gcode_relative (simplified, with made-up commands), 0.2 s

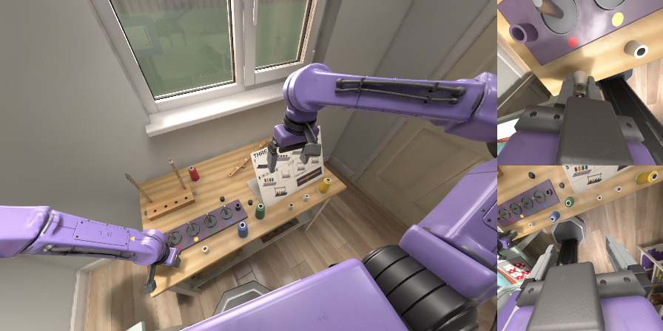R 390 -231 429, 0 0 -100, 0 -100 0, 94. L 341 205 68, 0 0 -100, -43 -90 0, 26. Base. Camera 124 -24 782, 62 -21 -76, -31 -95 0

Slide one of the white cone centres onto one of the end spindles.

T2 G91 G1 X17.3 Y1.2 Z40.2 A0.0 B-0.2 C0.9 S21.2
